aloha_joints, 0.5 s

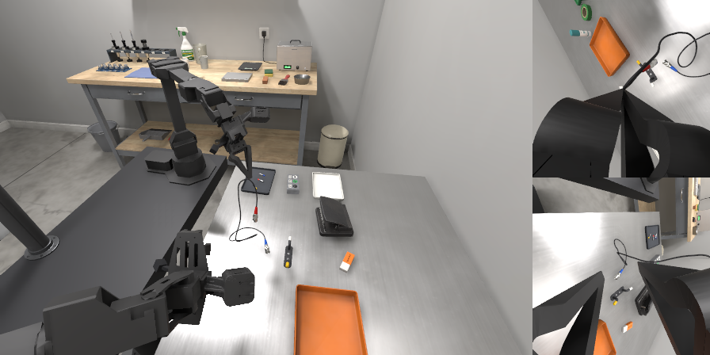R joints 38 19 84 52 60 8, 386 -40 1035, -13 77 -62, -11 62 78, 36. L joints 41 -3 94 -3 46 78, 429 158 1111, 54 -42 -73, -39 65 -66, 0. Camera 576 -293 1478, -18 76 -63, 98 22 -1
[0.717, -0.051, 1.633, -0.047, 0.808, 1.366, 0.00, 0.660, 0.325, 1.458, 0.911, 1.052, 0.139, 0.55]

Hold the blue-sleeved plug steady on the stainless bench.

[0.667, -0.207, 1.636, -0.048, 0.971, 1.566, 0.00, 0.791, 0.547, 1.184, 0.644, 0.867, -0.509, 0.55]
